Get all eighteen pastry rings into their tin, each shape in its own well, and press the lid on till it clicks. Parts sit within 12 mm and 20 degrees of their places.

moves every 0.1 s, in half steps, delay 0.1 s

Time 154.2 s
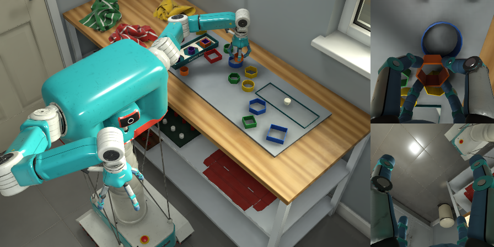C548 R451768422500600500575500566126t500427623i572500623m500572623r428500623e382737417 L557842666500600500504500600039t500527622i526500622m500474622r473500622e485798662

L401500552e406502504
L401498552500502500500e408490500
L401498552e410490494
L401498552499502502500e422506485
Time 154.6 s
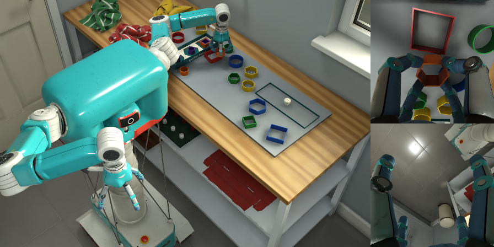C548 R451767422500600500575499566126t500427623i572500623m500572623r428500623e382737417 L535842677501600500505500600039t500527622i526500622m500474622r473500622e464797661

L401498552499504502500e425516478
L402498550e428508477
L408500549502502501500i489501497r511501497e438506477
L418502542e449506478
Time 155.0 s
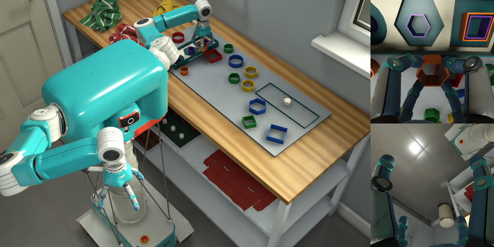C548 R450767422500600500575500566126t500427623i572500623m500572623r428500623e382737417 L514842688500600500508500600039t500527622i526500622m500474622r473500622e449799656

L441506531500502500500e465502484
L463508520500502500500e482512487
L483504510
hold
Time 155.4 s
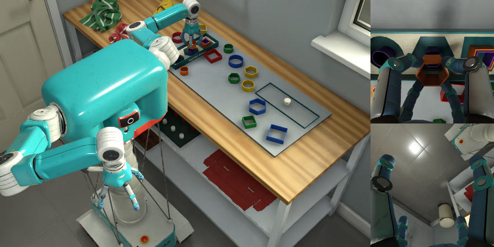C548 R451767422500600500575500566126t500427623i572500623m500572623r428500623e382737417 L504844692500600500509500600039t500527622i526500623m500474622r474500622e444801653

hold
hold
L502506501501500498500
L502514501501500496500i489501496r511501496
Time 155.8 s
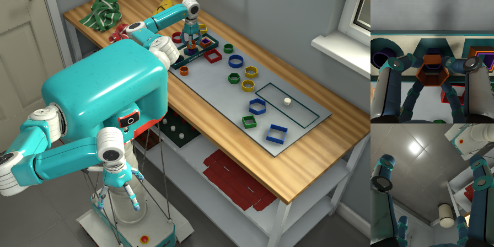C548 R451767422500600500575500566126t500427623i572500623m500572623r428500623e382737417 L504844693500600501509499600039t500527622i526500623m500474622r474500622e444801653

L502518501
L499518502
L500524500i489501496r511501496
L500530500i489501496r511501496
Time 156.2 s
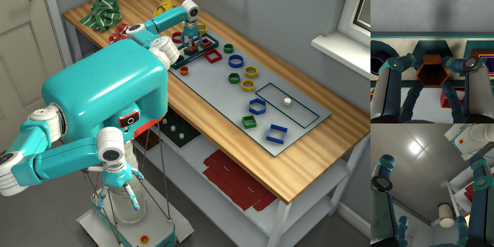C548 R451767422500600500575499566126t500427623i572500623m500572623r428500623e382737417 L504849693502600501509499600039t500527622i526500622m500474622r474500622e444804652

L500528500i489501496r511501496
L499520502t500494498i492501497m500508497r508501497
L500510500t500498499i497500499m500503499r503500499
L500504500t500501500i501500500m500499500r499500500
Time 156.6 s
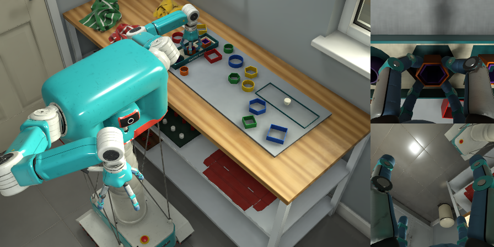C548 R451767422500600500575499566126t500427623i572500623m500572623r428500623e382737417 L504854693502600501508499600040t500527622i526500622m500474622r473500622e444806651

Lt500502500i502500500m500498500r498500500
L500500500t500503500i503500500m500497500r497500500
hold
Li503500500m500498500r498500500
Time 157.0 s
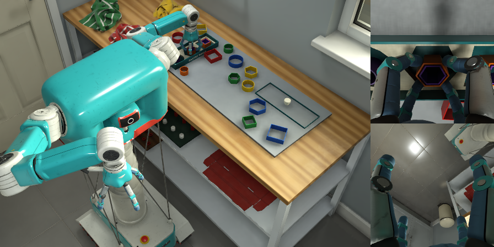C548 R451767422500600500575499566126t500427623i572500623m500572623r428500623e382737417 L504855693502600501509499600046t500530622i529500623m500471622r470500623e444806651

L500494500t500501500m500498500r498500500
L500474500t500501500i502500500m500498500
L498454496t500502501i502500501m500497501r498500501
L493456475
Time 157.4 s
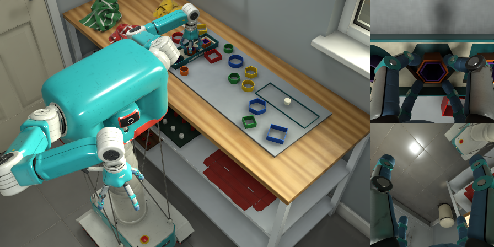C548 R451767422500600500575500566126t500427623i572500623m500572623r428500623e382737417 L504850692502600501509499600049t500531623i532500623m500469623r469500623e444804652

L487470449e473504483
L482482426t500501500i501500500r499500500e464516471
L477490409499502502500
L474496402
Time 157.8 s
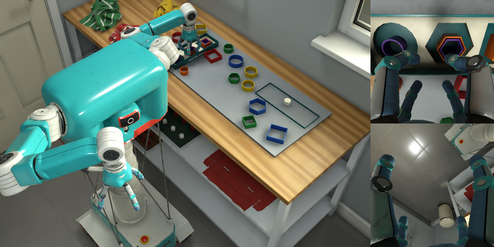C548 R451768422500600500575500566126t500427623i572500623m500572623r428500623e382737417 L501845678501600501509499600052t500533623i533500623m500467623r467500623e436805646

L474498402
L478502410499502502500
L482506423
L487512446
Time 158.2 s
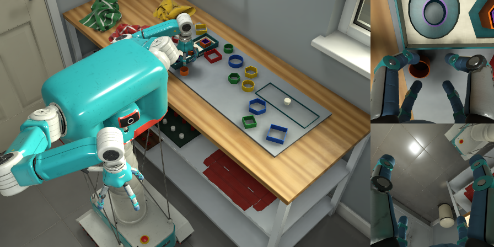C548 R451767422500600500575500566126t500427623i572500623m500572623r428500623e382737417 L496846658501600501510499599053t500533623i533500623m500467623r467500623e428808638

L492514470497502500500
L497508488
hold
hold
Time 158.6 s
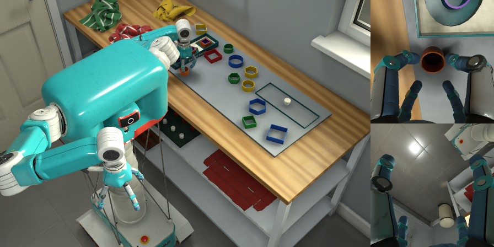C548 R451767422500600500575500566126t500427623i572500623m500572623r428500623e382737417 L495848654500600500511500599053t500533623i533500623m500467623r467500623e427810636

L499514504
L498528506
L499530504
L499522502t500496500i495500500m500505500r504500500
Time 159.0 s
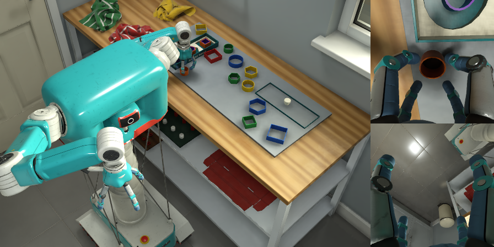C548 R451767422500600500575499566126t500427623i572500623m500572623r428500623e382737417 L495853655500600500511500599053t500533623i533500623m500467623r467500623e427812634

L499512502t500495500r505500500
L500506500t500495500i494500500m500505500r505500500
Lt500495500i495500500m500505500r505500500
L500498500t500497499i495500499m500505499r505500499
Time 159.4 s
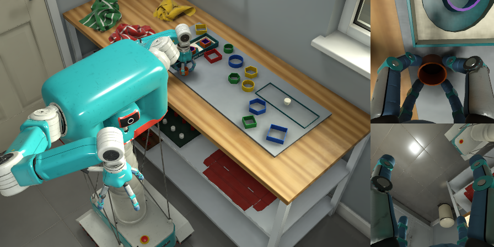C548 R451767422500600500575499566126t500427623i572500623m500572623r428500623e382737417 L495855655500600500511500599042t500528623i528500623m500473623r472500623e427813633

Lt500493498i490500497m500510497r510500497
Lt500490496i486500494m500514494r514500494
L499494502t500491497i487500495r513500495
L500474500m500513495e503494507
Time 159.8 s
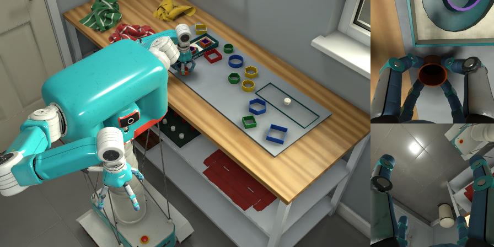C548 R451767422500600500575499566126t500427623i572500623m500572623r428500623e382737417 L495855655500600500511500599037t500526623i525500623m500475622r475500622e427812633

L502454501e507488515
L513442507502498501500
L524440515m500512496
L533462519499498502500
